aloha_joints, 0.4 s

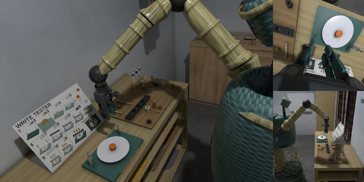R joints 139 4 35 98 -31 -52 46, 720 45 186, 0 1 -100, -1 100 1, 34. Torso joints 540. Base. Camera 105 595 794, 51 -68 -53, -84 -52 -13
[2.434, 0.069, 0.615, 1.719, -0.548, -0.908, 0.804, 0.30, 0.540, 0.000, 0.000, 0.000]

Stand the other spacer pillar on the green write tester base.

[2.453, 0.197, 0.530, 1.771, -0.606, -0.906, 0.716, 0.30, 0.540, 0.000, 0.000, 0.000]
